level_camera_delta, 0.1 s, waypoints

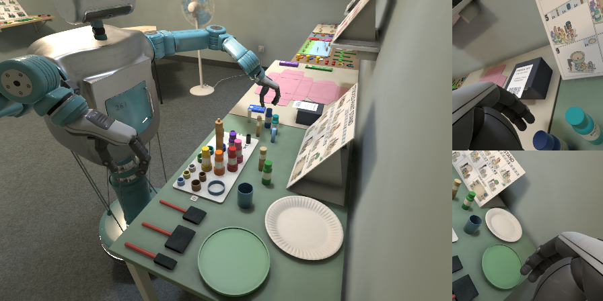R -211 345 398, 0 100 0, 100 0 -7, 41, tips 15 19 124, 21 75 126, 4 75 125. L 187 527 1039, 0 100 0, -91 0 -41, 44, tips 15 -17 125, 22 -76 125, 4 -76 125. Base. Camera 1419, -1 61 79, 100 1 0

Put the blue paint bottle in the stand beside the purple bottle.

R500500500500500500501t500500500m499500500 L508507509501496499501t500500500i500500500m500500500 B501500500
